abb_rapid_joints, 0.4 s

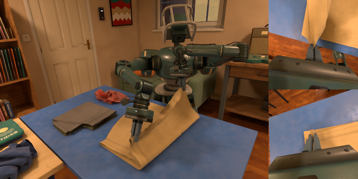R joints 99 22 -103 55 -105 67 -109, 716 -226 878, 52 -18 -83, -51 -85 -14, 5. L joints 111 12 -87 101 108 -101 55, 367 6 950, 6 14 -99, -56 -81 -15, 3. Torso joints 245. Base. Camera 1262 -133 1311, -92 -14 -37, -12 99 -6
T_ROB_R: MoveAbsJ [99.1,22.3,-102.9,55.2,-105.5,67.0,-108.6], vmax, fine, tool0;
T_ROB_R: g_MoveTo 4.9;
T_ROB_L: MoveAbsJ [110.8,12.5,-86.6,101.3,108.2,-101.4,55.2], vmax, fine, tool0;
T_ROB_L: g_MoveTo 3.4;
Set_torso [244.8];
Set_base [0.0,0.0,0.0];

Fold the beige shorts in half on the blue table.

T_ROB_R: MoveAbsJ [99.1,22.3,-102.9,55.1,-105.5,66.9,-108.6], vmax, fine, tool0;
T_ROB_R: g_MoveTo 6.2;
T_ROB_L: MoveAbsJ [110.8,12.4,-86.6,101.2,108.2,-101.5,55.3], vmax, fine, tool0;
T_ROB_L: g_MoveTo 0.0;
Set_base [-3.2,-5.4,0.3];
